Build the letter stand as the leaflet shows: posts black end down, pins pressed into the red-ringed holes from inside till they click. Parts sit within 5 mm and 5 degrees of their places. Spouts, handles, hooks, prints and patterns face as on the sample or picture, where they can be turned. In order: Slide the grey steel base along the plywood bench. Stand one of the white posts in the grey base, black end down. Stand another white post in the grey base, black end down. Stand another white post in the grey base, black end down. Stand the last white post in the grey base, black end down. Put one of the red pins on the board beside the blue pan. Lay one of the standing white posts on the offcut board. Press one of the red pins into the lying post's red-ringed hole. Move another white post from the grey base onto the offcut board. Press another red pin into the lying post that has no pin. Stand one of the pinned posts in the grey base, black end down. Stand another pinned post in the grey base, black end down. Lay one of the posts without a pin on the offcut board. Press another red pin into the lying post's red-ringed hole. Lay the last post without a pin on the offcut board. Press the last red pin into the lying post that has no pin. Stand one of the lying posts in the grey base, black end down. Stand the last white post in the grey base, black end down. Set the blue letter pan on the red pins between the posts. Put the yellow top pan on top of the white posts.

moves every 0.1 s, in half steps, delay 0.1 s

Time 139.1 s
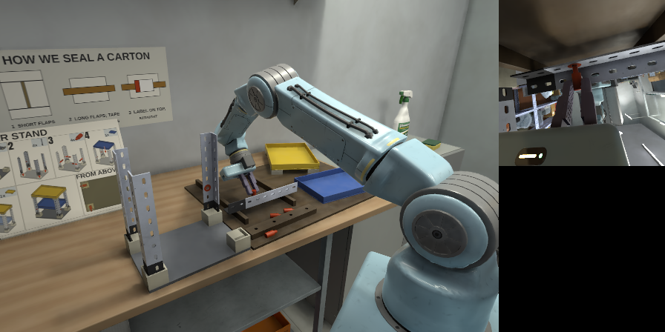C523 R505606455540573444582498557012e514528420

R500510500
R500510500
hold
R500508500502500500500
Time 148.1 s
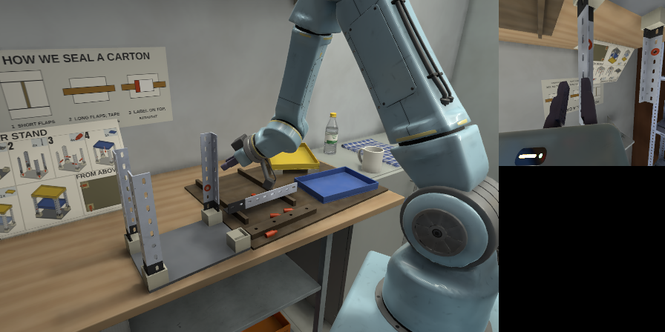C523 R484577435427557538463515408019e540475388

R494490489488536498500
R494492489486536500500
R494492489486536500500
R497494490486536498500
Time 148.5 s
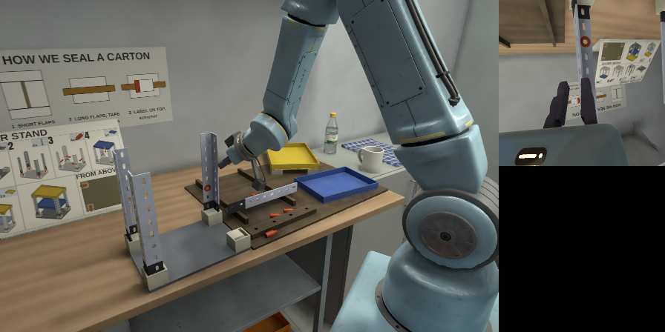C523 R483575433440562550440506420019e538472379

R494494489486534498500
R492498497488530498500
R489502506490524499500
R484508513492516499500
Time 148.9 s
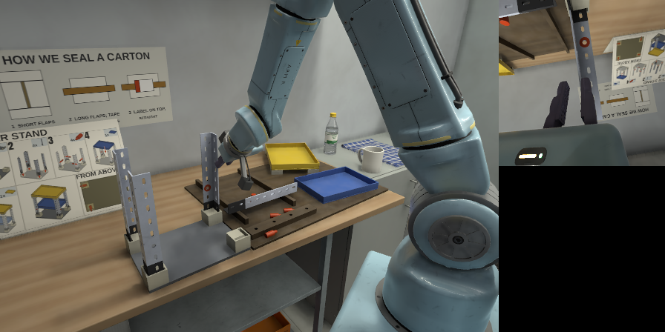C523 R481575431453568556423500436019e534471370

R483508519496510499500
R487508518
R492506511500502500500
R497502507
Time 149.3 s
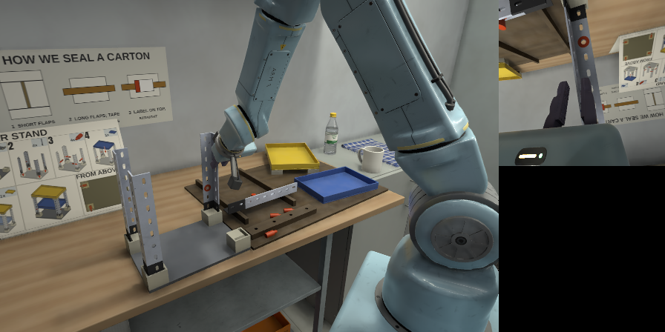C523 R478576435457570557419498442019e529474370

R498502502
hold
hold
R499504504
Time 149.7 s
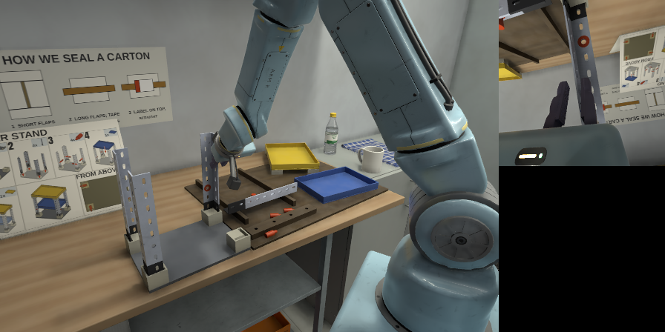C523 R478577435457570557419498442019e528474370

R498510510
R498512514
R498508512
hold
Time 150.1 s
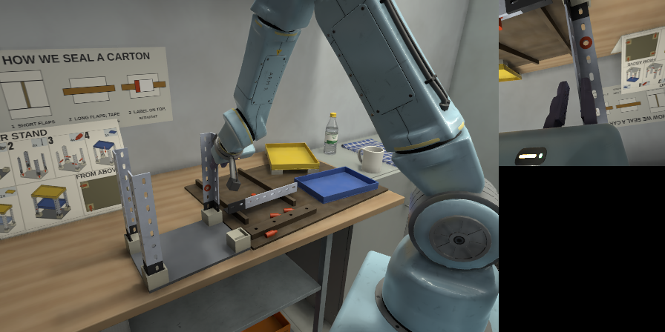C523 R477578438457570557419498442019e527475372

hold
hold
R502500500500500500480
hold
hold
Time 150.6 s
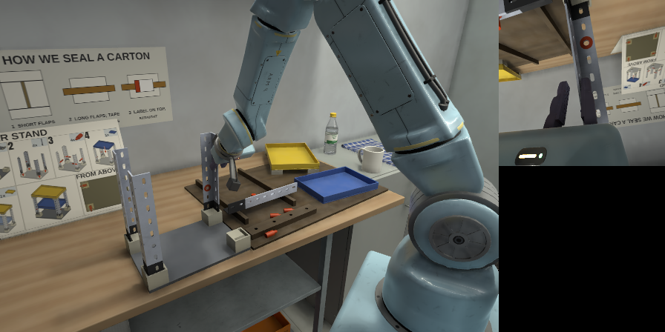C523 R477579438457570557419498442017e527475373

hold
hold
hold
hold
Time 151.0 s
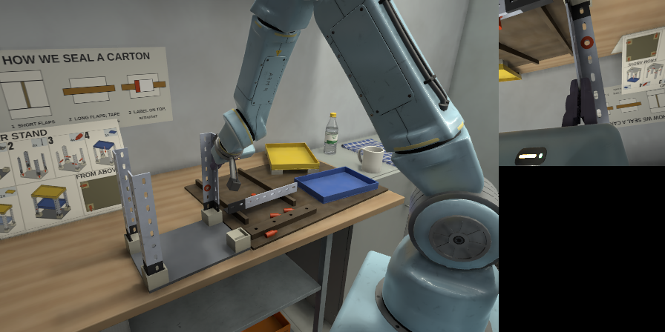C523 R477579438458570558419498442002e527475373

hold
R493500497
R487500494500498500500
R478502487
R469502480500500502500
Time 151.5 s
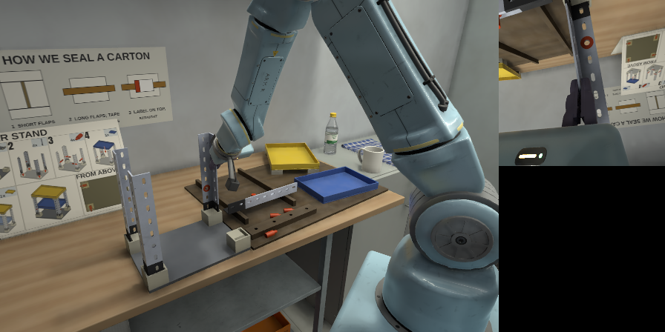C523 R476579437459570558419500442002e525476371

R460502476
R460502474
R469502480496500501500
R480502487498500500500
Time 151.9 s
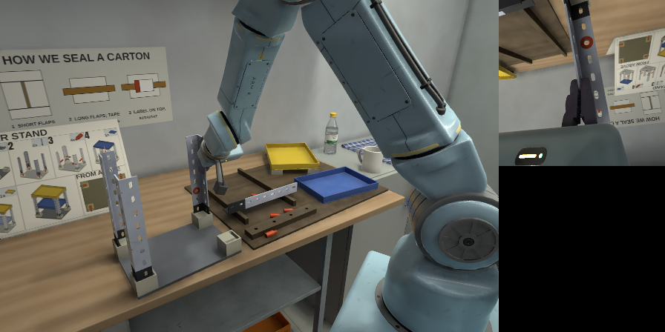C523 R469579433459570559419501442002e521477366

hold
hold
R498502498
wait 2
R498500500
R498498500498500502500
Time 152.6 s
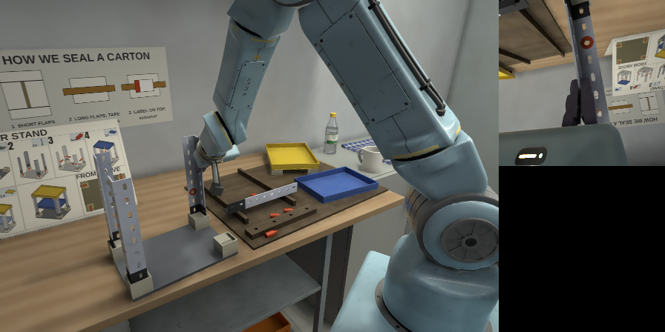C523 R468579433459570558419501441002e519478364

R498494500496498503500
R498488500
R500488500499498504500
R500490500499498504500
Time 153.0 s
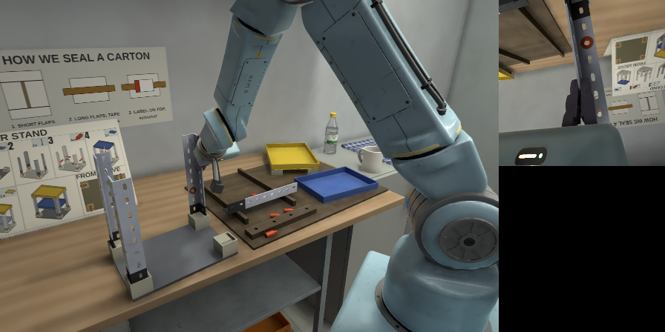C523 R468577433458570557420500440002e521477365

hold
hold
hold
R493498495502496500500
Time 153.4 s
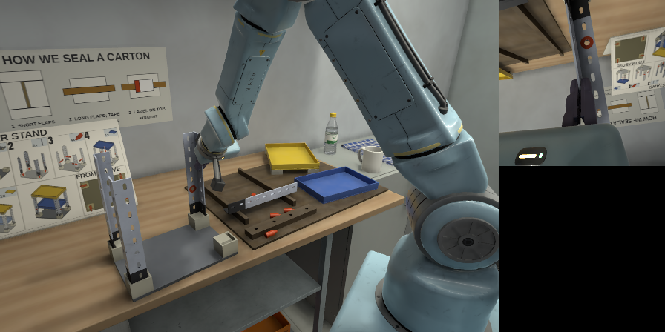C523 R468577433457570557420500440002e522476366

R491498493504494497500
R502500502497502507500
R514500510490510516500
R502496502496500503500
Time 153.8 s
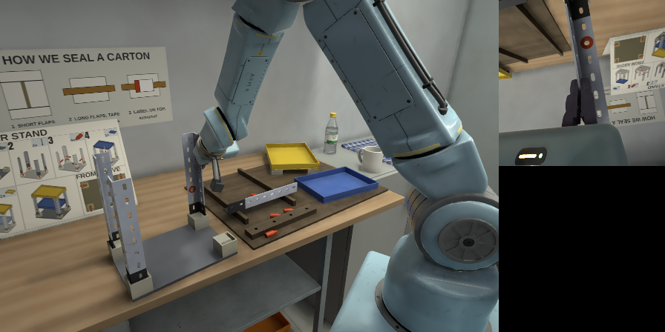C523 R468577433457570557420498441002e522477365

R484494488508490489500
R495496493502500498500
R515500508492510513500
R505498503497500505500
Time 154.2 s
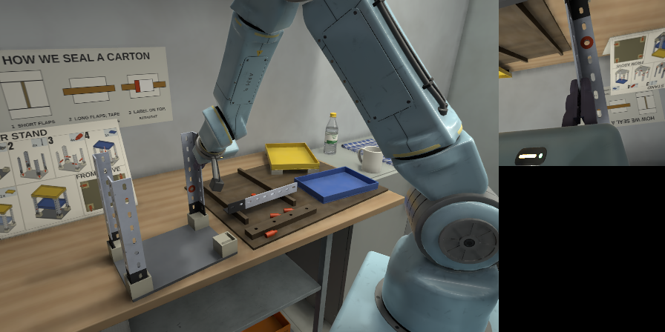C523 R468576433457570557420499441002e521477365

R484496490506490489500
R493498493502500498500
R515500506492510513500
R505498503497502505500
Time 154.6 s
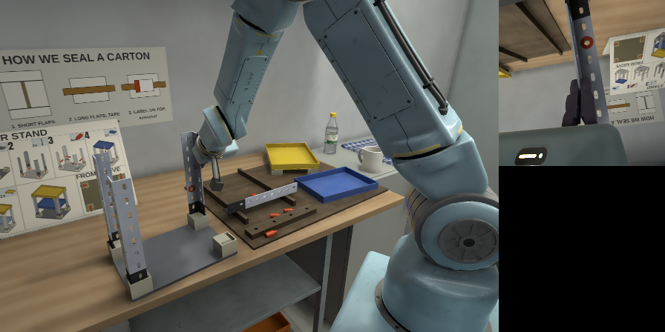C523 R468576433457570557420499440002e522476365

R484494490506492489500
R493496493502500498500
R515500506492510513500
R505498503497500505500
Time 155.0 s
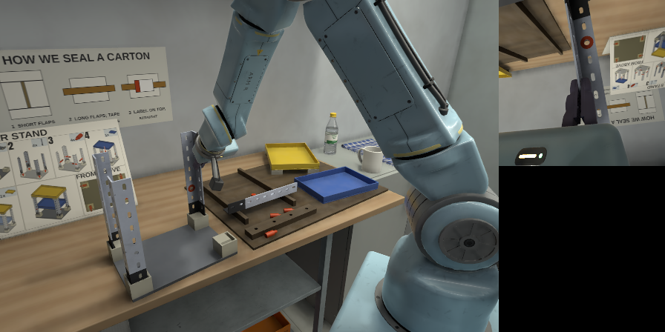C523 R469576433456570556419497441002e524476367

R484496490506490489500
R493498493501500496500
R515498508492510513500
R507496503497502505500
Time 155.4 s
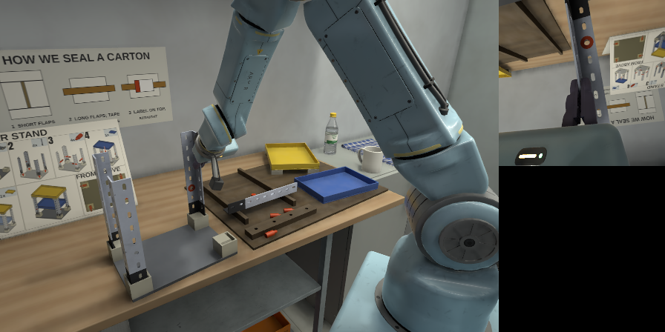C523 R468576433457570557420499440002e522476364

R486494490506492489500
R493498493502500498500
R515500508492510513500
R505496503497500505500
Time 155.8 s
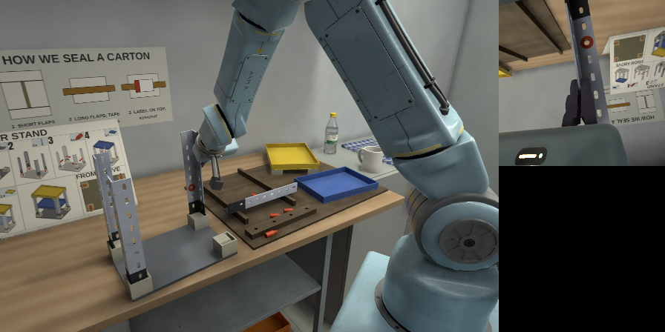C523 R469575434456570556419496441002e524475367

R484494488506490489500
R493498493502500498500
R515502506492510511500
R505498503497502505500
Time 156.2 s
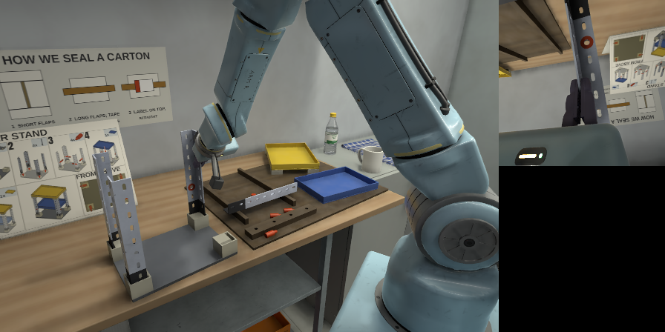C523 R468575433457570557420499440002e522476364

R484496488506490489500
R493498493502500498500
R515500506492510513500
R507496503497502505500
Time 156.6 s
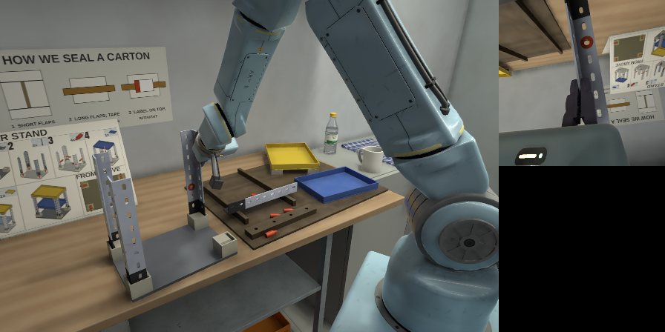C523 R468575433457570557419499441002e522476364

R484494490506490489500
R493498493502498498500
R515502508492510511500
R505498503497502505500
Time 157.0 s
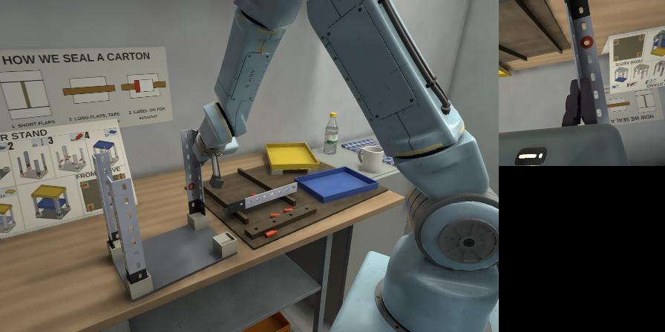C523 R468575433457570557420499440002e523476365

R484494488506492489500
R493496493502500498500
R515500508492510513500
R505498503497500505500
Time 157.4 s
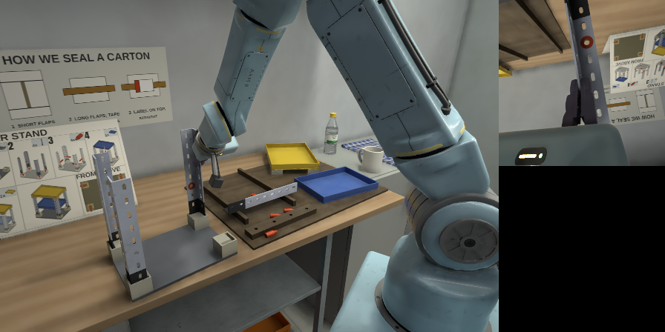C523 R468574433457570557419499441002e523476364

R484496488506490489500
R493498493501500496500
R515500508492510513500
R507498505495502507500
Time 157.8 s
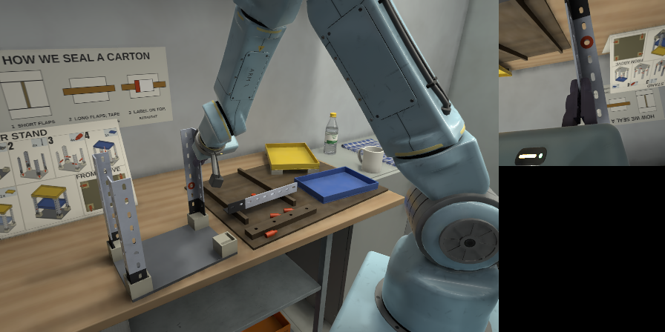C523 R468574433457570557419499441002e523475364

R486496490505492491500
R486496488505496491500
R502498500498502502500
R507500503495502507500
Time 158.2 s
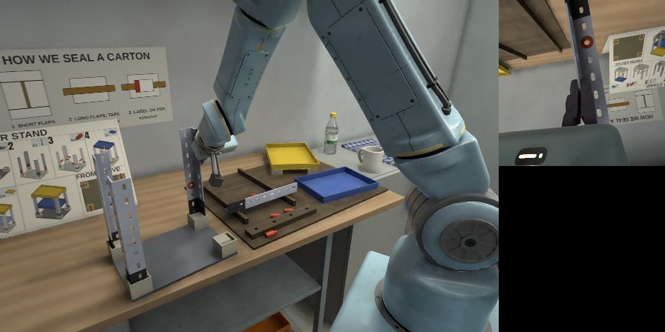C523 R467574433458570557420501440002e523475363

hold
hold
R500498498
R500498498
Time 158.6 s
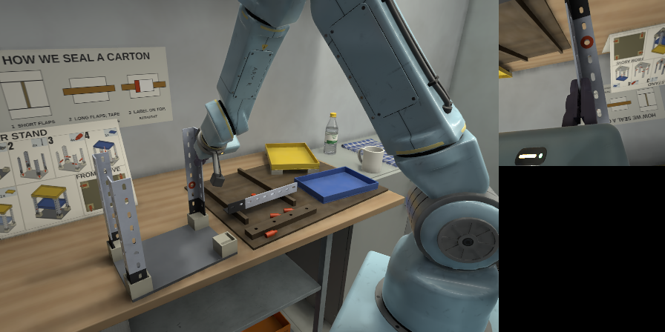C523 R468574433457570557420499440002e524475365

R495498495502498498500
R491496493503496495500
R504498501497502505500
R516498510490510514500
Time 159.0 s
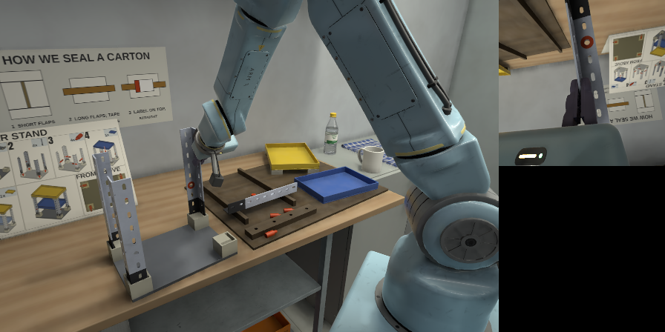C523 R468573433457570557420500440002e524475364

R502496502496500503500
R484494488506490489500
R495496493502498498500
R515498506492510513500
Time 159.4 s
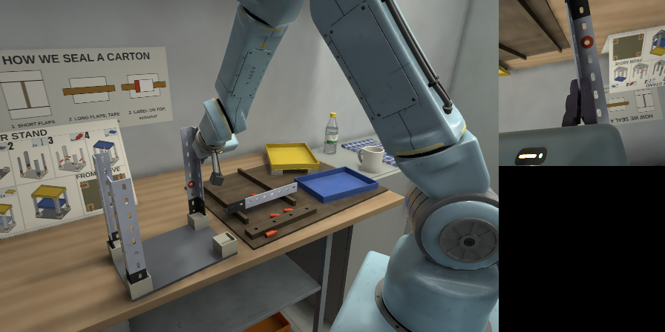C523 R467573432458570557421502439002e524475364

R505496503495502505500
R482496488506490489500
R493498493502498498500
R515498506492510513500
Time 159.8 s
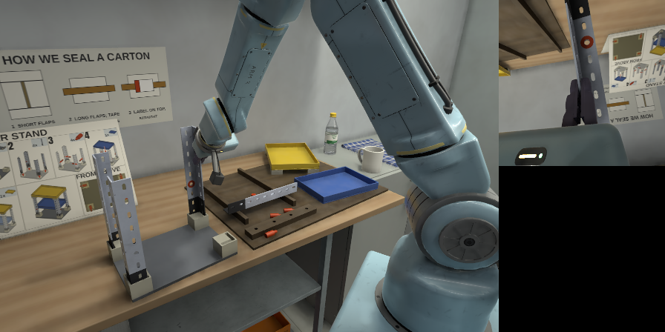C523 R467573432458570557421502439002e524475364

R505496503497502505500
R482494487508490489500
R493498493502498498500
R515498508490510514500
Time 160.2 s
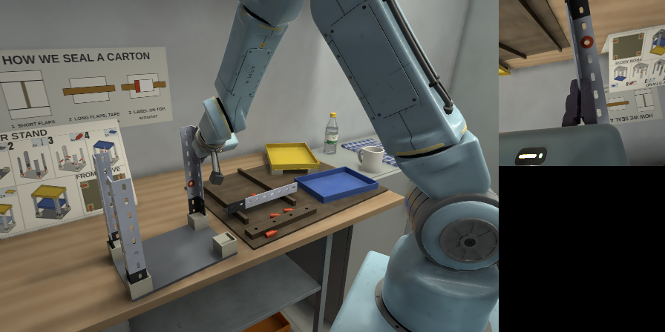C523 R467572432458570557421502439002e524475363

R505496503495502505500
R482494487508490489500
R493498493504498497500
R513500508490508514500
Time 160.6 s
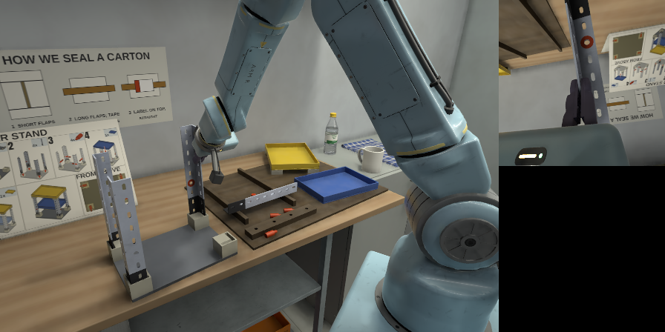C523 R467572432458570557421502439002e524475363

R505496503495500505500
R482494487508490489500
R493498493504498497500
R515500508490510514500
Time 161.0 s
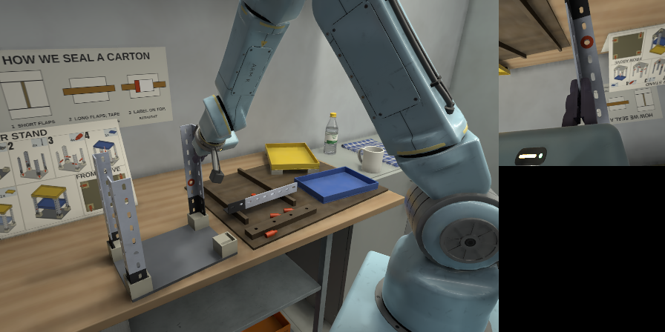C523 R467572432457570557420501439002e524474363

R509496505495504507500
R484496488507490491500
R484498488507492491500
R500498500498502502500
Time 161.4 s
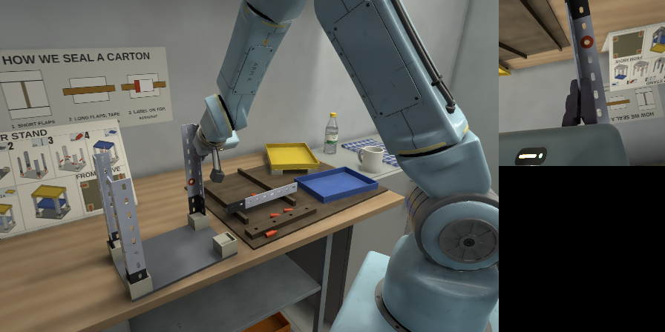C523 R467571432457570557421502439002e525474363

R507498503495504507500
hold
hold
hold
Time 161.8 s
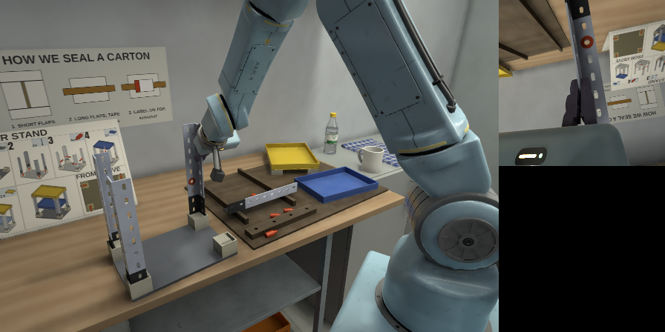C523 R468571433457570556420498440002e526474364

hold
R498496498
R498490500
R502478502498500502500
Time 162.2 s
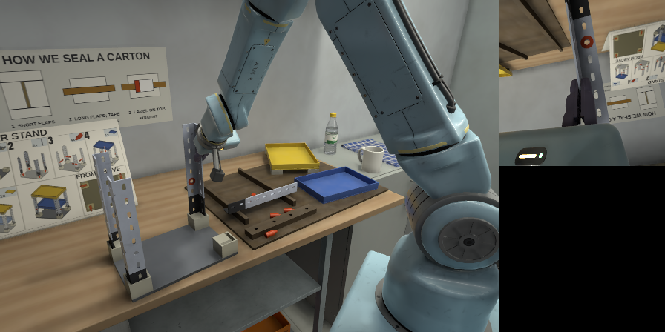C523 R468570433457570556420499440002e526474364

R507470505496504503500
R516472514492508503500
R523482521486514504500
R535496531481520505500
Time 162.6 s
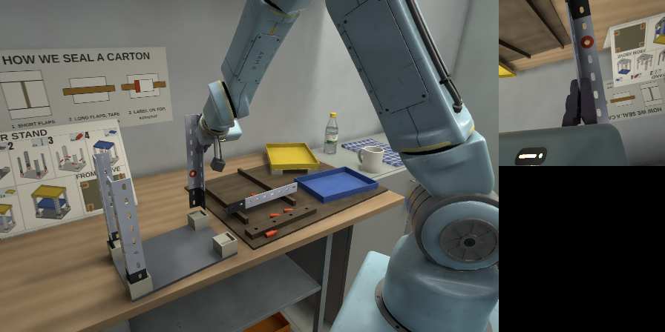C523 R470565435458572555418494444002e529472363

R539508535479524505500
R542514538475526508500
R540516537473524508500
R537516535473524508500e510508537
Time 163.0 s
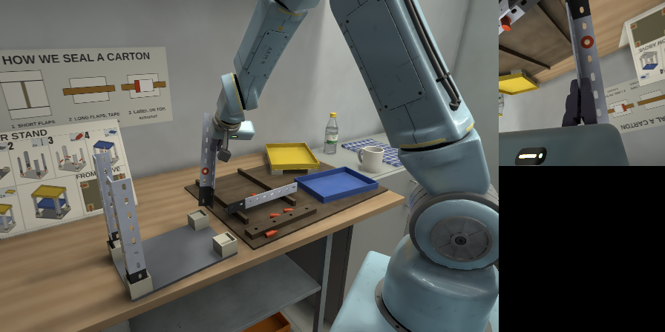C523 R479567443464580548409482462002e533471369

R535518529473522506500
R532520528471522508500
R532520528471522508500
R532518528471524508500
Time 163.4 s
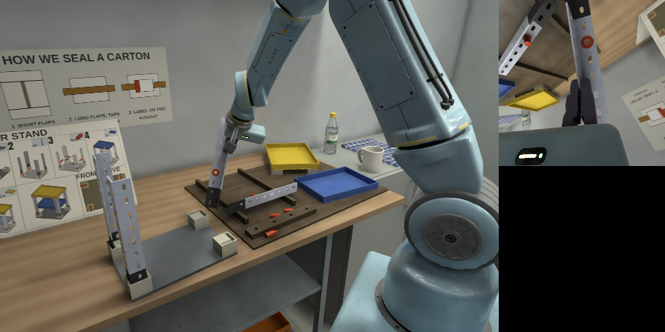C523 R487572450466588534406469486002e535474380

R528520524471522506500
R528520524471522506500
R526520524471520508500
R526520523471520508500
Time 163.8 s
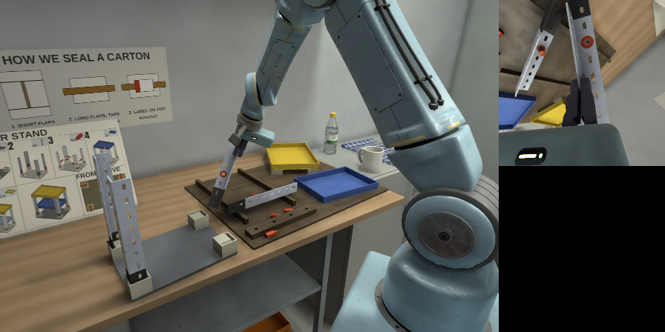C523 R493577455467592521407465506002e534477386

R525522521469520507500
R523522519469520507500
R521522519469520509500
R521522519469520509500
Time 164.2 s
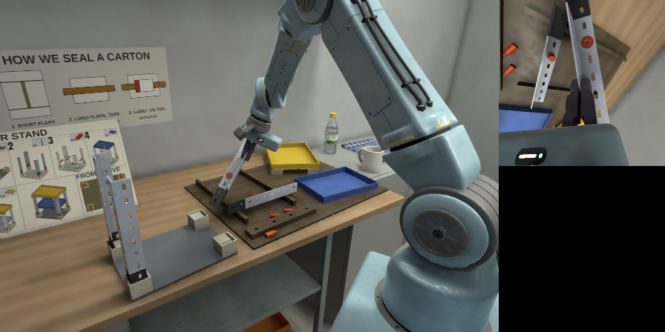C523 R498582460463593503412464532002e535484398

R521520517469520507500
R521520517469520507500
R521522519469520507500
R519524517469518507500
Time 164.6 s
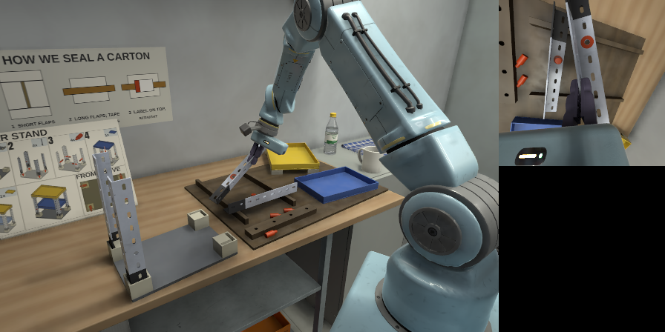C523 R502587463458590489419469550002e536489405

R518522515469518507500
R520522515469520507500
R519522517469520507500
R516522516466518505500
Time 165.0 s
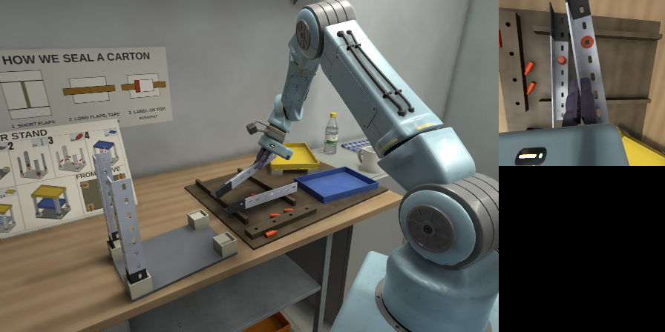C523 R507592467452584475429480568002e539497416

R516524516468518505500
R516530514473518506500
R514534510477514505500
R509540509484510502500
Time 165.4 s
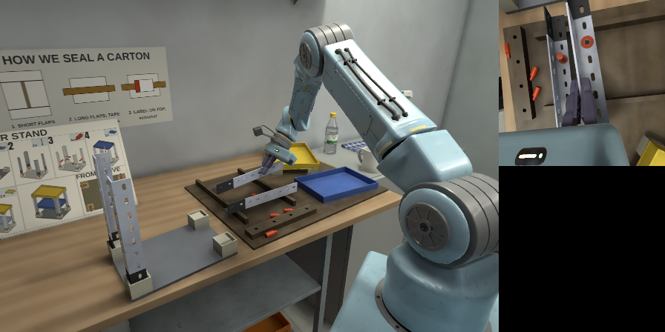C523 R510599470444574463441495580002e543509427

R505542505490506501500
R502534502
R502522500
R500510500
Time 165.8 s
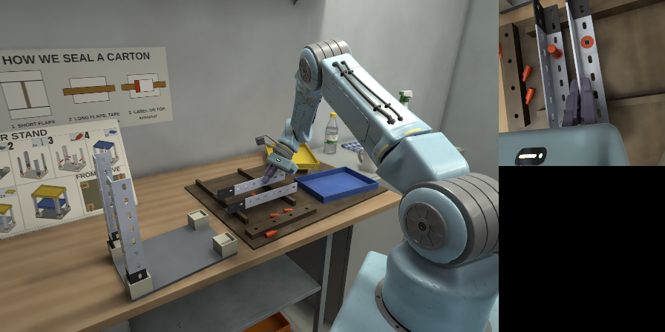C523 R511606471443572461443499582002e543515430

hold
hold
hold
R500502500498500502500
R502508498
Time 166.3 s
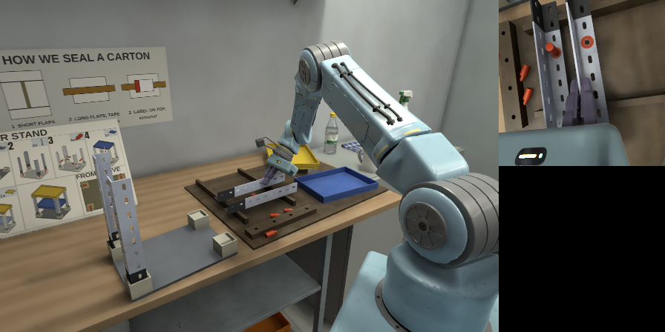C523 R511607471442572461443499582002e543516431

R502512498
R502512500498498500500
R500508500
R500504500
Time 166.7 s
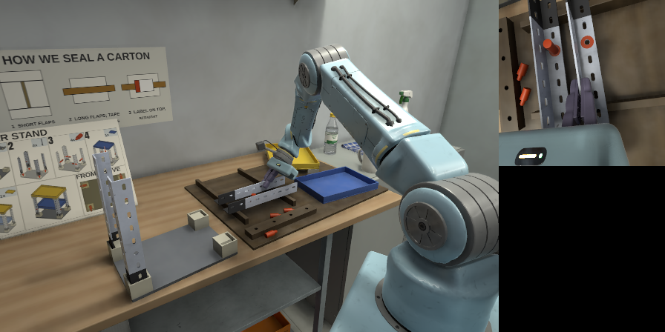C523 R511610471443571460442500581002e543518432

R500502500
hold
hold
hold
R500500500500500500513
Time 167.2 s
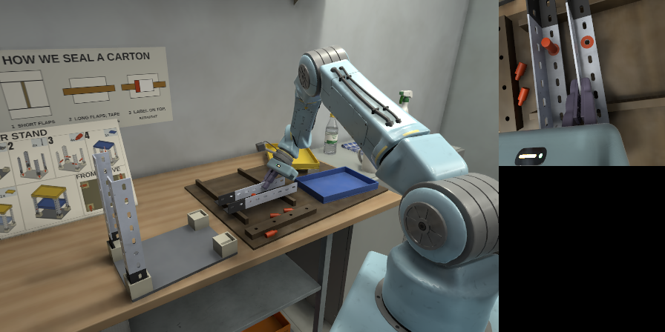C523 R511610471443571460442499581002e543518432

hold
hold
hold
hold
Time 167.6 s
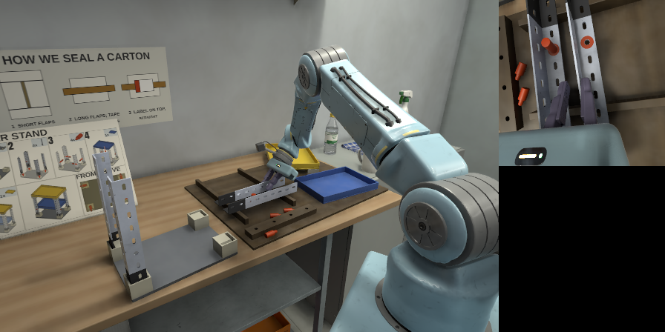C523 R511610471443571460442499581019e543518432

hold
R500496500
R498492502
R496480503502500502500
R494468499504498501500
